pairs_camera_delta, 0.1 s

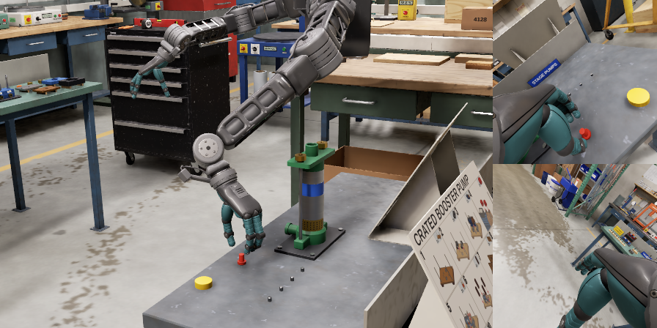R -336 -245 2335, 2 95 30, -100 3 -2, 96, tips 15 -12 123, 21 106 124, 4 106 125, -13 107 122. L -12 179 1487, 2 95 30, -76 -18 63, 37, tips 15 -21 124, 24 -73 126, 7 -73 125, -10 -40 66. Base. Camera 663, -2 -95 -30

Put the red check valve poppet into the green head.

R: thumb thumb_x=+0 thumb_y=+0 thumb_z=+0 | L: position x=+1 y=+17 z=+4 grip=-10 thumb thumb_x=+0 thumb_y=-5 thumb_z=+0 index index_x=+0 index_y=+6 index_z=+0 middle middle_x=+0 middle_y=+5 middle_z=+0 ring ring_x=+0 ring_y=+0 ring_z=-1
